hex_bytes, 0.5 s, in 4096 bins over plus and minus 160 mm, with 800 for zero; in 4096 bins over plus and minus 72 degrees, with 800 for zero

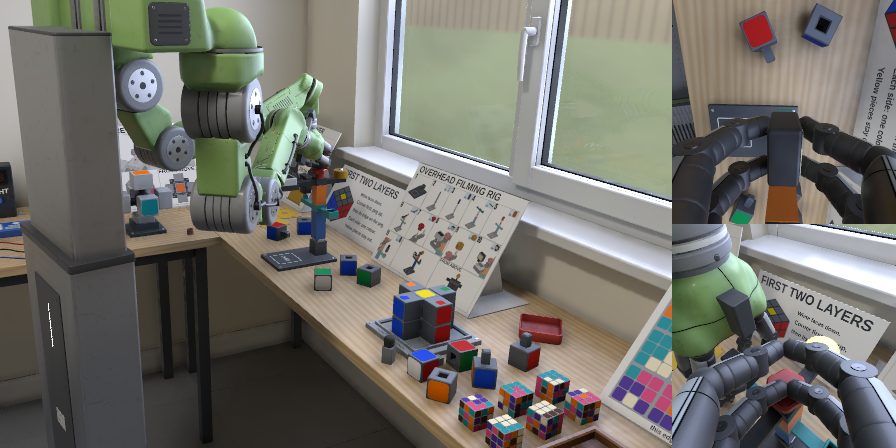R -34 399 1791, 31 50 81, 93 0 -36, 0, tips 18 -6 146, 18 6 146, -18 9 145, -18 -4 146. L -73 478 1863, 0 100 1, 87 -1 49, 17, tips 18 17 145, 18 -17 145, -18 -17 145, -18 16 146. Base. Camera 680, 1 31 95, 100 -3 0

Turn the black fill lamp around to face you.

7FF804807800800800FF28008008008008008008008008008008008007FF8037D1800800800FB9800800800800800800800800800800800800800800800
